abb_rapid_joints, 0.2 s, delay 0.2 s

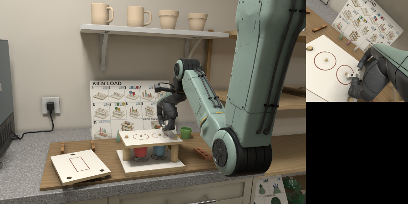R joints 62 1 121 2 -85 -4, 323 -406 137, -1 0 -100, 53 -85 -1, 17, tips 22 31 129, 23 81 130, 8 54 76, -14 51 67. Torso joints 825. Base. Camera 176 491 426, 21 -96 -20, -97 -22 4
MoveAbsJ [62.1,0.5,120.8,1.7,-84.7,-3.6], vmax, fine, tool0;
g_MoveTo 17.3;
Set_thumb [22.3,31.1,128.5];
Set_index [22.9,80.7,130.4];
Set_middle [7.8,54.2,75.7];
Set_ring [-13.9,51.4,67.2];
Set_torso [824.8];
Set_base [0.0,0.0,0.0];

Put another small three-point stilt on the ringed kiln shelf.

MoveAbsJ [58.5,-0.1,119.1,-1.3,-82.0,1.4], vmax, fine, tool0;
g_MoveTo 2.0;
Set_thumb [22.1,33.6,127.2];
Set_index [23.7,76.3,128.8];
Set_middle [7.8,53.4,76.4];
Set_ring [-13.8,51.0,67.4];
